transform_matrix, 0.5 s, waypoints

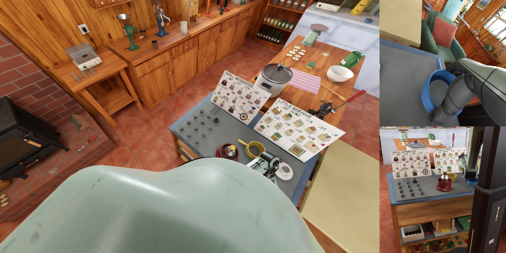R 388 -320 67, 1 0 -100, -72 -69 -1, 115, tips 20 -12 146, 27 131 145, 5 128 149, -16 125 145. Base. Camera 89 33 939, 45 26 -85, 50 -87 0
matrix: 0.692 -0.722 0.006 0.388 -0.722 -0.692 0.005 -0.320 0.000 -0.007 -1.000 0.067; gripper: 0.115; thumb: 0.020 -0.012 0.146; index: 0.027 0.131 0.145; middle: 0.005 0.128 0.149; ring: -0.016 0.125 0.145
base: 0.000 0.000 0.000

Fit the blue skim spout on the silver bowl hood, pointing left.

matrix: 0.860 -0.511 0.004 0.397 -0.511 -0.860 0.000 -0.297 0.003 -0.002 -1.000 0.165; gripper: 0.107; thumb: 0.018 0.000 0.149; index: 0.027 0.122 0.148; middle: 0.005 0.119 0.150
